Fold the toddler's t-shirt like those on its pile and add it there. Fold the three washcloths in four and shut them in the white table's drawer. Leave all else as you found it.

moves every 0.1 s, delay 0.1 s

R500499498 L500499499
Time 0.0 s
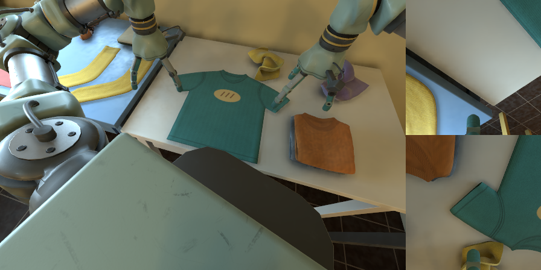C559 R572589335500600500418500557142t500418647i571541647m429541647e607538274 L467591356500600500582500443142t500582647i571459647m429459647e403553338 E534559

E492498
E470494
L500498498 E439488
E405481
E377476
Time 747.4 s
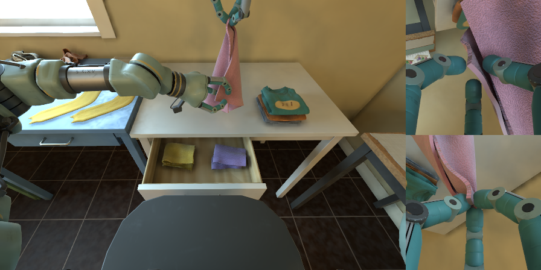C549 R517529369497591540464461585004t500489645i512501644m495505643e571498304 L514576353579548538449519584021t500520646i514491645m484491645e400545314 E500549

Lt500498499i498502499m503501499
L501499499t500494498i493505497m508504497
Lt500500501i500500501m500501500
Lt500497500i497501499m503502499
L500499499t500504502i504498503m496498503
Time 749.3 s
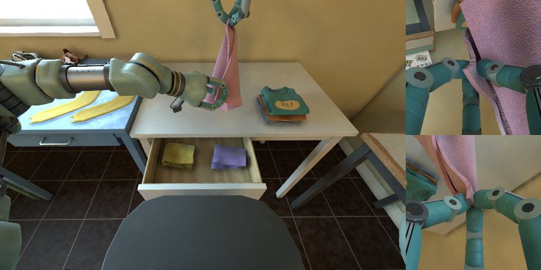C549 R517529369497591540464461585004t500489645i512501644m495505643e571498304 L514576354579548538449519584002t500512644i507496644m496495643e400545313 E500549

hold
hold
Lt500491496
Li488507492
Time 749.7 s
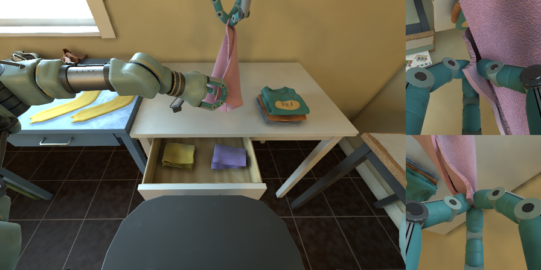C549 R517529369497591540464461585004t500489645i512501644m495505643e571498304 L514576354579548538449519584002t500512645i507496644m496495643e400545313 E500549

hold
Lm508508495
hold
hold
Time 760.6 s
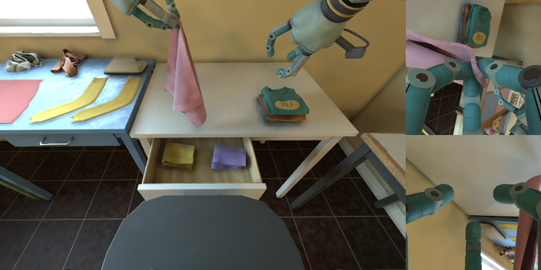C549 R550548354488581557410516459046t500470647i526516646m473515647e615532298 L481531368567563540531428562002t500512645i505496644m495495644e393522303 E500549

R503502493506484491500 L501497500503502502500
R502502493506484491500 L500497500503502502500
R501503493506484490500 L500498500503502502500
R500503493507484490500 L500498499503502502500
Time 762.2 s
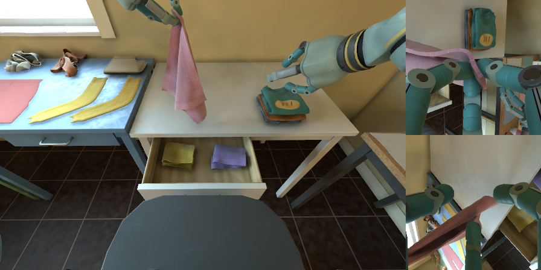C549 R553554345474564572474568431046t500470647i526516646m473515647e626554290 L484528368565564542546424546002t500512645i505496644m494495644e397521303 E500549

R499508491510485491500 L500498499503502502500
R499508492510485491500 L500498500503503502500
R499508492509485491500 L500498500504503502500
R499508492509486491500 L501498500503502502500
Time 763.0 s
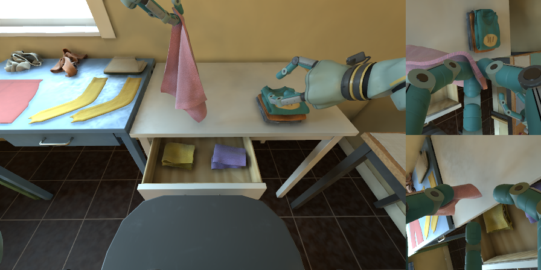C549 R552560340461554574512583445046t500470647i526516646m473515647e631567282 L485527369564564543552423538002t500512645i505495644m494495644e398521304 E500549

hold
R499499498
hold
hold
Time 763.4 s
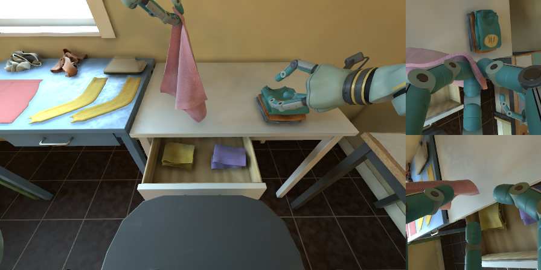C549 R552561339459553574518584449046t500470647i526516646m473515647e632569280 L485528369563564543553423536002t500512646i505495644m494495644e398521304 E500549

hold
hold
R499499499 L498498498
L497498498
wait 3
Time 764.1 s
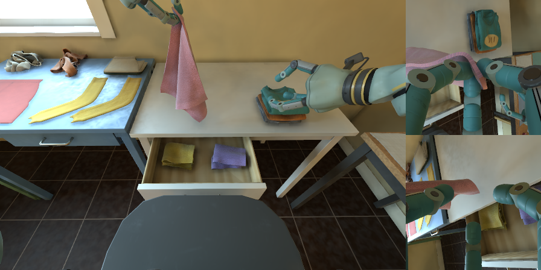C549 R552561339459553574518584449046t500470647i526516646m473515647e632569280 L484527369563564543553423536002t500512646i505495644m494495644e398521304 E500549

hold
hold
hold
hold
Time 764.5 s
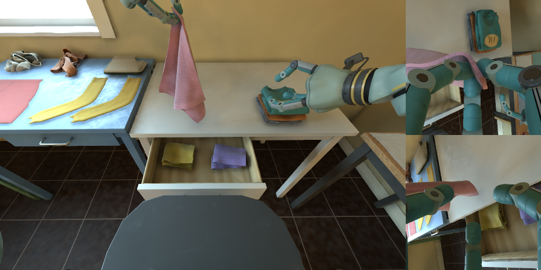C549 R552561339459553574518584449046t500470647i526516646m473515647e632569280 L484527369563564543553423536002t500512646i505495644m494495644e398521304 E500549

hold
hold
hold
hold
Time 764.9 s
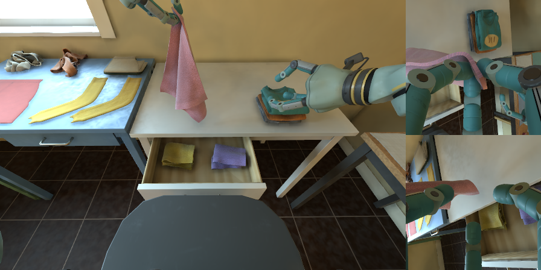C549 R552561339459553574518584449046t500470647i526516646m473515647e632569280 L484527369563564543553423536002t500512646i505495644m494495644e398521304 E500549

hold
hold
hold
hold
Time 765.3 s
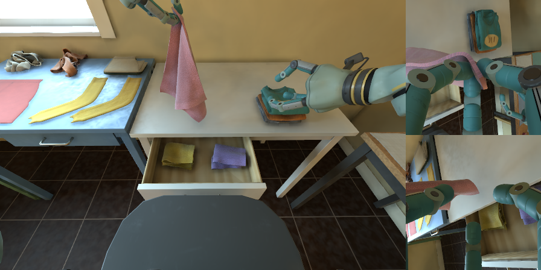C549 R552561339459553574518584449046t500470647i526516646m473515647e632569280 L484527369563564543553423536002t500512646i505495644m494495644e398521304 E500549

hold
hold
hold
hold
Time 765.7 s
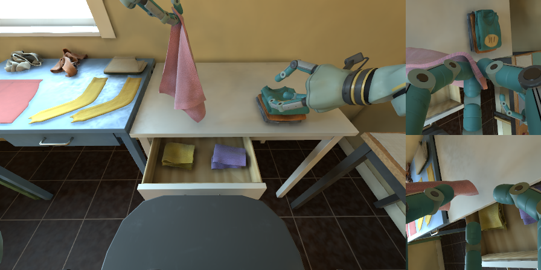C549 R552561339459553574518584449046t500470647i526516646m473515647e632569280 L484527369563564543553423536002t500512646i505495644m494495644e398521304 E500549

hold
hold
hold
hold
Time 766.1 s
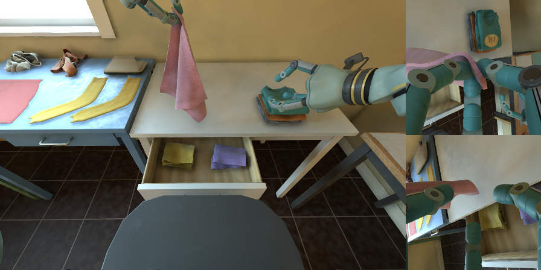C549 R552561339459553574518584449046t500470647i526516646m473515647e632569280 L484527369563564543553423536002t500512646i505495644m494495644e398521304 E500549

hold
hold
hold
hold
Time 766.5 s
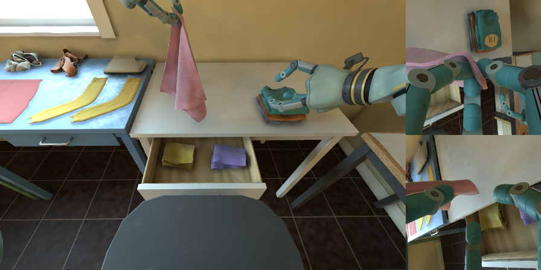C549 R552561339459553574518584449046t500470647i526516646m473515647e632569280 L484527369563564543553423536002t500512646i505495644m494495644e398521304 E500549

hold
hold
hold
hold
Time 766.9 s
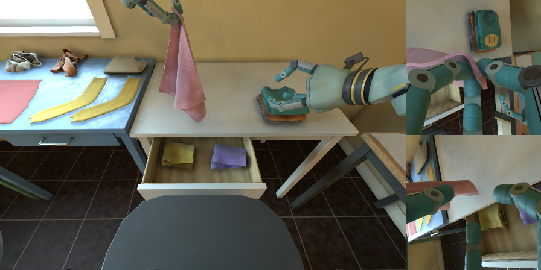C549 R552561339459553574518584449046t500470647i526516646m473515647e632569280 L484527369563564543553423536002t500512646i505495644m494495644e398521304 E500549

hold
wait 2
R498499500499499501500t500501500i499499500m501499500
R496500501497499502500t500504499i496497499m505497499
R494502503494500505500t500501500i499499500m501499500e494506507
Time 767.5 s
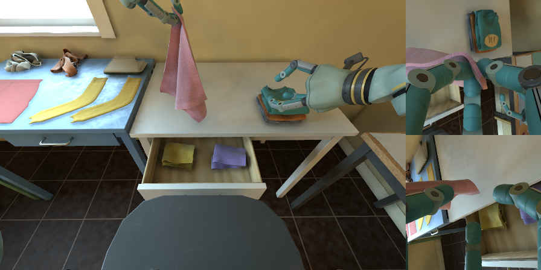C549 R552561339458554573518584449045t500470647i526515646m474515647e632569280 L484527369563564543553423536002t500512646i505495644m494495644e398521304 E500549

R492503505492500507500e492508509
R490504507490500509500
R489505508488500511500
R489505508488500511500
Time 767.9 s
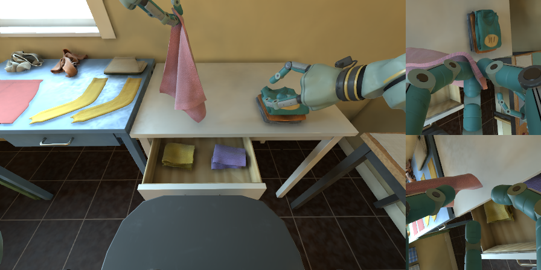C549 R549563341453557568511580441042t500471647i525514646m475514646e630571282 L484528369563564543553423536002t500512646i505495644m494495644e398521304 E500549

R489505508487500512500
R488505509487500511500
R488505509487500512500
R488505509487499511500
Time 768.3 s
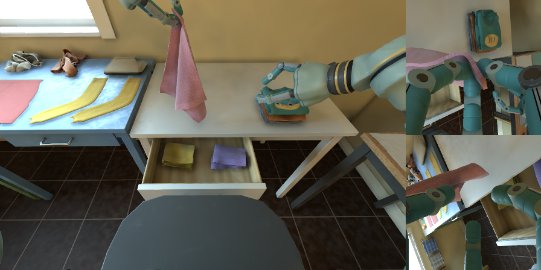C549 R545566344445560559500570429042t500471647i525514646m475514647e627573285 L484528368563564543553423536002t500512646i505495644m494495644e398521304 E500549

R489506508487499512500
R489506508487500511500
R489506508487500512500
R488506509487500511500
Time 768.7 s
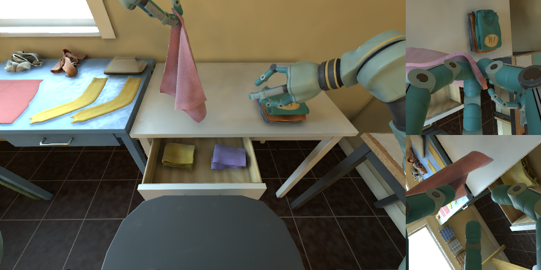C549 R541568347436560549492558419042t500471647i525514646m475514647e624576287 L485528368563564543553423536002t500512646i505495644m494495644e398521304 E500549

R488506509487500512500
R488506509488500511500
R489506508488500512500
R489506508487500512500
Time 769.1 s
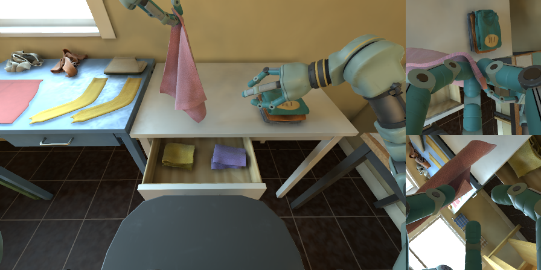C549 R537571351428557540485543411042t500471647i525514646m475514647e621579290 L484528368563564543553423536002t500512646i505495644m494495644e398521304 E500549

R489506508487500512500
R488506509487500511500 L500499499
R488506509487499511500
R488506508487499511500
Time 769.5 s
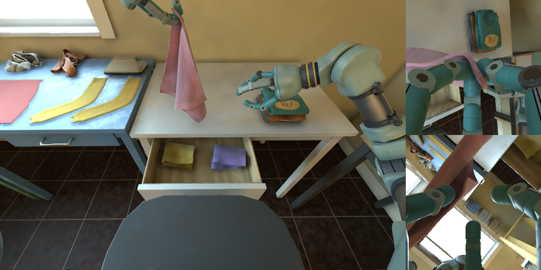C549 R533573354420552531480526405042t500471647i525514646m475514647e618583292 L484528368563564543553423536002t500512646i505495644m494495644e398521304 E500549

R489506508488500511500
R490506507489500511500
R490505506490500510500
R492504505491500508500
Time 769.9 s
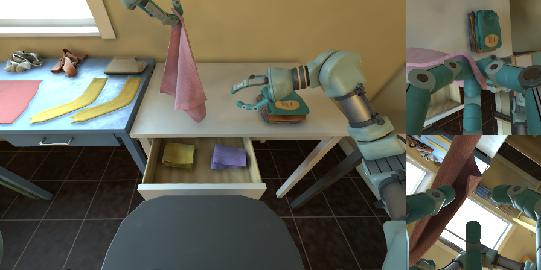C549 R529575356414545523479509403042t500471647i525514646m475514647e614586294 L485528368563564543553423536002t500512646i505495644m494495644e398521304 E500549

R494502504494500505500
hold
R499499500499500501500
hold
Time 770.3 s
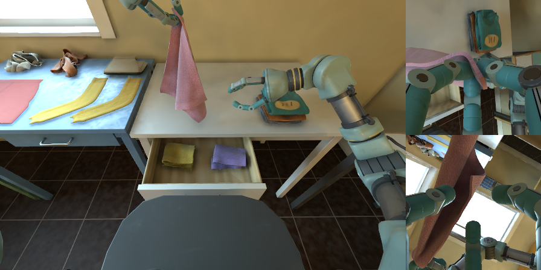C549 R525577359411541520478501402042t500471647i525514646m475514647e609590296 L482529369563564543553423536002t500512646i505495644m494495644e395522305 E500549

hold
R498499500501498500500t500499500i501501500m499501500
R497499501501496500500
R495499503502493501500
R494499505503491501500
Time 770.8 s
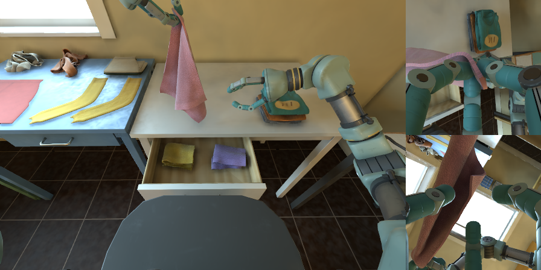C549 R527576358410541518480501402044t500470647i526515646m474515647e610589296 L485528368563564543553423536002t500512646i505495644m494495644e398521304 E500549

R492500507505488501500
R491500509505487502500
R490500509505486502500
R489499509505485502500
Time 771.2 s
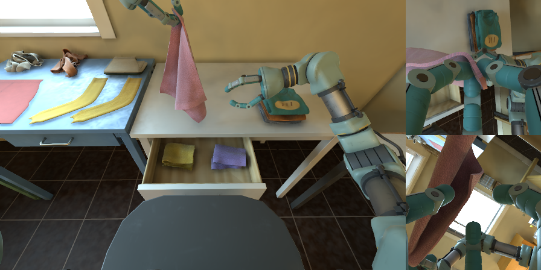C549 R524577360408539509493505400045t500470647i526515646m474515647e605588300 L485528369563564543553423536002t500512646i505495644m494495644e398521304 E500549

R489500508506485501500
R489499507506485501500
R488500504506486501500
R487501502505486501500
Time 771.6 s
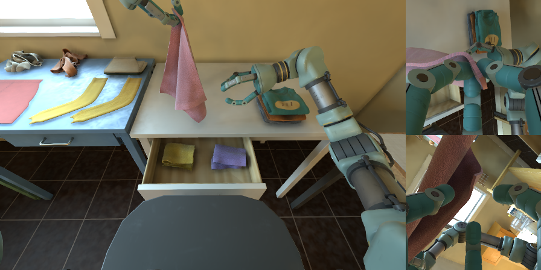C549 R519578364407537494510512401045t500470647i526515646m474515647e595586307 L482529369563564543553423536002t500512646i505495644m494495644e395522305 E500549

R485502499505487501500
R483503497505487501500
R483503496505488501500
R484503495504490501500
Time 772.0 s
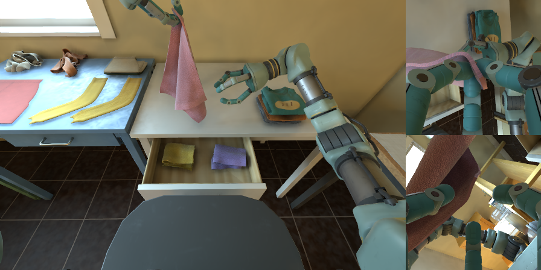C549 R514579364409536482526518405045t500470647i526515646m474515647e587583312 L482529369563564543553423536002t500512646i505495644m494495644e396522305 E500549

R488502496503492501500
R492501496502494501500
R495500497
hold
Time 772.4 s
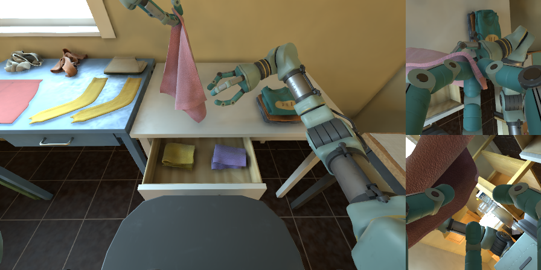C549 R509580363411536473536522409045t500470647i526515646m474515647e581582315 L482529369563564543553423536002t500512646i505495644m494495644e396522305 E500549

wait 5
R501499499
hold
hold
hold
R499499498
R497499497
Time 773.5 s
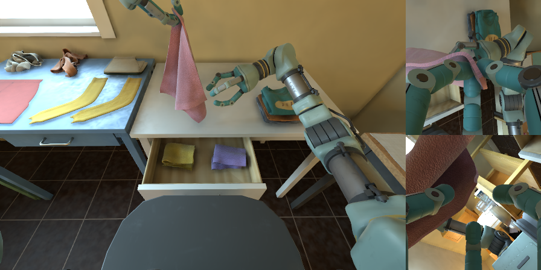C549 R509581363411536472537522410045t500470647i526515646m474515647e581582315 L482529369563564543553423536002t500512646i505495644m494495644e396522305 E500549

R495500496
R492501495
R490502494
R489502493
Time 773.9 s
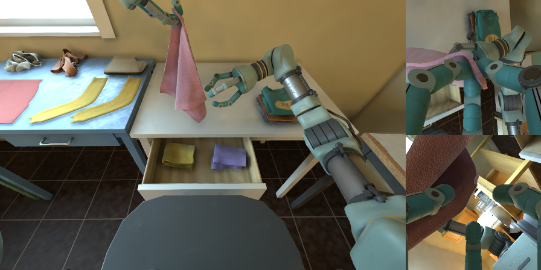C549 R507581362411536472537522410045t500470647i526515646m474515647e580583315 L482529369563564543553423536002t500512646i505495644m494495644e396522305 E500549

R488502493
R488503493
R489503493
R490502494
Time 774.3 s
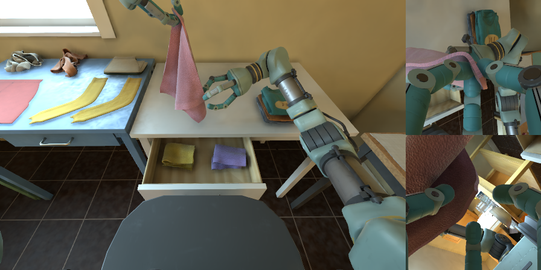C549 R503582360411536472537522410045t500470647i526515646m474515647e579585315 L482529369563564543553423536002t500512646i505495644m494495644e396522305 E500549

R493501495
R495501496
R497500497
hold
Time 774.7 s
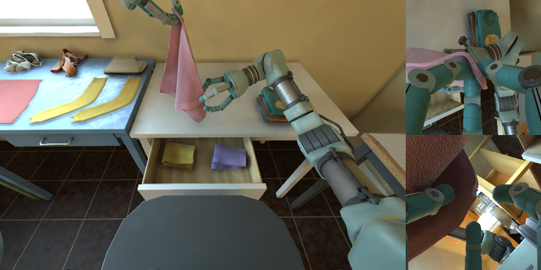C549 R500583359411536472537522410045t500470647i526515646m474515647e578587314 L482529369563564543553423536002t500512646i505495644m494495644e396522305 E500549

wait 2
Rt500502500i498499500m502499500
R500499499t500504499i496497499m505497499
Rt500502500i498499500m502499500
Rt500505499i495497499m505497499
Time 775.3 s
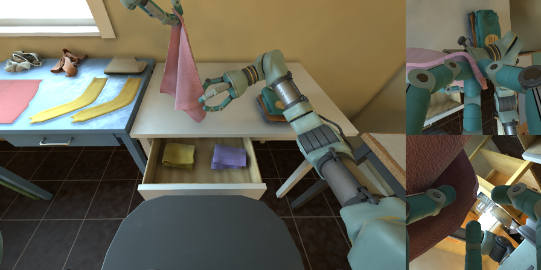C549 R500583359411536472537522410039t500472646i524514646m476514646e578587314 L482529369563564543553423536002t500512646i505495644m494495644e396522305 E500549

Rt500500501i501500501m499501501
R500498499t500501500i499499500m501499500
Rt500505499i494496498m507496498
Rt500501500i499500500m501499500
R500499499t500505498i495497498m505497498
Rt500500501i501501501m499501501
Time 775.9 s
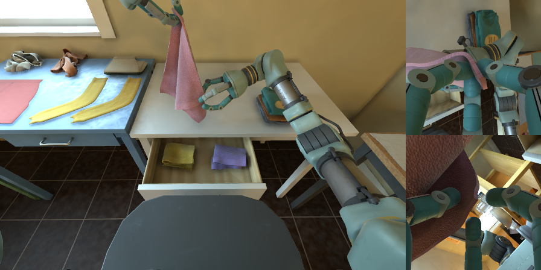C549 R500583359411536472537522410029t500477646i519511645m481511645e577587315 L482529369563564543553423536002t500512646i505495644m494495644e396522305 E500549

Rt500504499i496498499m504498499
R500498499t500507497i491495496m510494496
Rt500500501i501501501m499500501
Rt500502500i498499500m502499500
Rt500497502i504502503m495503503
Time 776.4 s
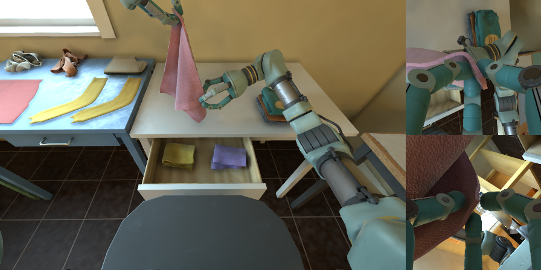C549 R500583360411536472537522410017t500482644i514508643m487507644e577587315 L482529369563564543553423536002t500512646i505495644m494495644e396522305 E500549

Rt500502499i497498499m504498499
R500499499t500500501i500500501m499500501
R500499500t500502500i498499500m502499499
Rt500506498i493496497m507496497
Rt500501500i499499500m501499500
Rt500505498i494497497m506497497
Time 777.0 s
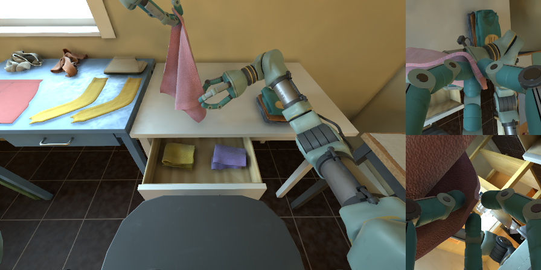C549 R499583360411536472537522410017t500483645i514508645m487508645e577587315 L482529369563564543553423536002t500512646i505495644m494495644e396522305 E500549

Rt500499502i503501503m497502503
Rt500501500i499499500m502499500
R500498499t500505498i493496497m507496497
Rt500511495i487492492m514492492
Rt500509496i489494494
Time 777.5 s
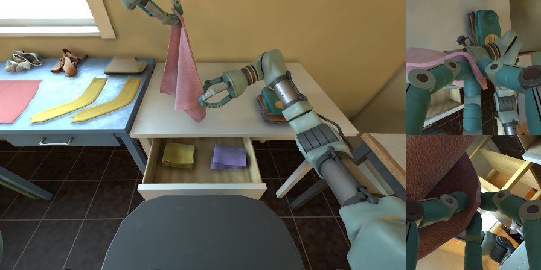C549 R499583360411536472537522410009t500486645i511506644m490506644e577587315 L482529369563564543553423536002t500512646i505495644m494495644e396522305 E500549

Rt500508496i490495494
hold
R500498500
hold
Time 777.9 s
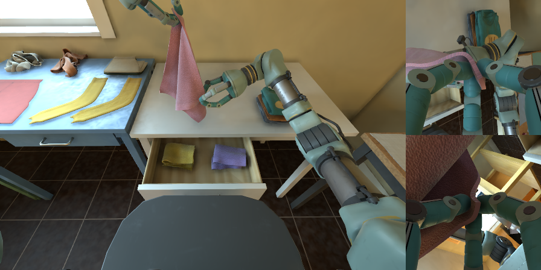C549 R499583360411536472537522410004t500489644i508505643m492505643e577587315 L482529369563564543553423536002t500512646i505495644m494495644e396522305 E500549

hold
R500499499
hold
hold
hold
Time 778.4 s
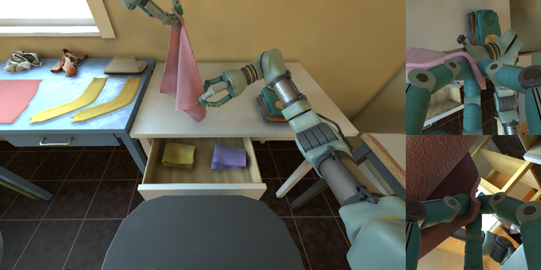C549 R499583360411536472537522410004t500489644i508505643m492505643e576586315 L482529369563564543553423536002t500512646i505495644m494495644e396522305 E500549

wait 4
R501497498501501499500 L500499497500499500500
R503496498502503498500 L499500497500498500500
R505495497504505496500 L497502495500496500500
R506494496505506495500m510494494 L496503494501494500500
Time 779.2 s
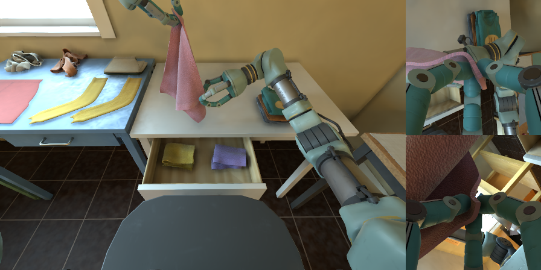C549 R499583360411537473536523410004t500489644i508505643m492505643e577586315 L482529369563564544552423537002t500512646i505495644m494495644e395522304 E500549

R507493495507508493500 L495504493501493500500
R509492495508509492500 L495505492501492500500
R509491495508510491500 L494506493501491500500
R510491496508510491500 L494506492501491499500e492497492
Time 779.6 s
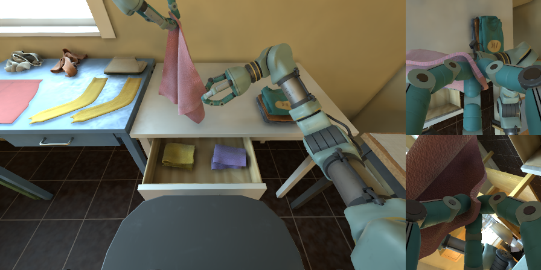C549 R502581360412545484530527408004t500489644i508505643m493505643e582587313 L480531368559564549549423540002t500512646i505495644m494495644e392522302 E500549

R509492496508510492500 L494506493501491499500
R509492496508510492500 L494506492501491499500
R509491495508510492500 L494506492500491500500
R509491495508510491500 L494506492500490500500
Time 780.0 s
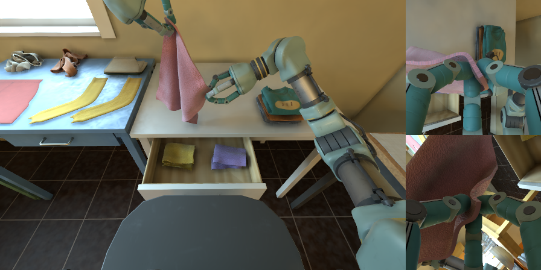C549 R505579359416555499522533408004t500489644i508505643m493504643e588585311 L478533366554562556544422544002t500512646i505495644m494495644e389520299 E500549

R509491495509510491500 L494506493501490500500
R509491495509509491500 L494507493501491500500
R509491495508509491500 L494507493501491500500
R508491495508510492500 L494506492501491500500
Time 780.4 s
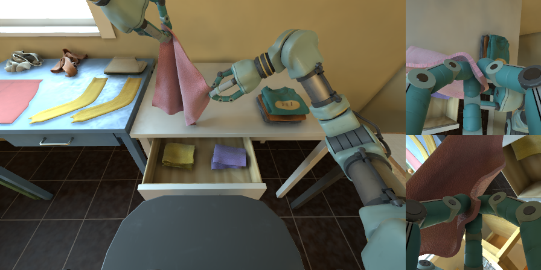C549 R508577358423563515515540410004t500489644i508505643m493504643e593582310 L476536364548562562539421549002t500512646i505496644m494495644e387519297 E500549

R508490495508510492500 L494506492501491500500
R508491495508510491500 L495506492501491499500
R508489495508510491500 L495507492500490499500
R507489495509510491500 L495507492500490500500
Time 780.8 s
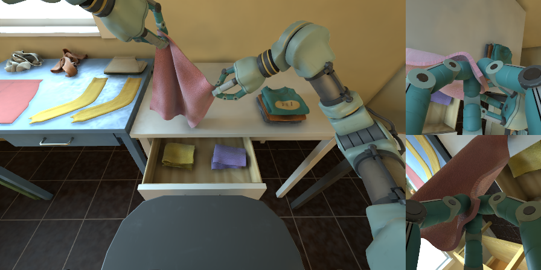C549 R511574357433568530509547412004t500488644i508505643m493504643e597577310 L473539362541561568533421552002t500512646i505496644m495495644e386518295 E500549

R507488494509510491500 L495507491500491500500
R506488494509510491500 L495508491501491500500
R506487493508510491500 L495507491501491500500
R506487493508510492500 L495507491501490500500
